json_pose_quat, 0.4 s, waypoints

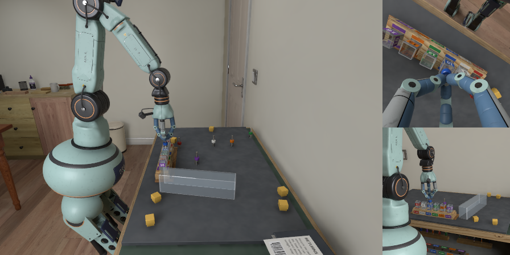R 274 -20 127, 2 0 -100, -1 100 0, 3, tips 0 -9 146, 8 4 146, -9 5 146. Base. Camera 392 -961 529, 0 93 -36, 100 0 -2
{"arm": {"position": [0.274, -0.020, 0.127], "rotation": [0.009, -0.003, 1.000, -0.002], "gripper": 0.003, "thumb": [0.000, -0.009, 0.146], "index": [0.008, 0.004, 0.146], "middle": [-0.009, 0.005, 0.146]}, "base": [0.000, 0.000, 0.000]}

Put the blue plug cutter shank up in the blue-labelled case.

{"arm": {"position": [0.274, -0.020, 0.105], "rotation": [0.010, -0.003, 1.000, -0.002], "gripper": 0.000, "thumb": [0.000, 0.001, 0.141], "index": [-0.006, -0.002, 0.138], "middle": [0.004, -0.002, 0.138]}}
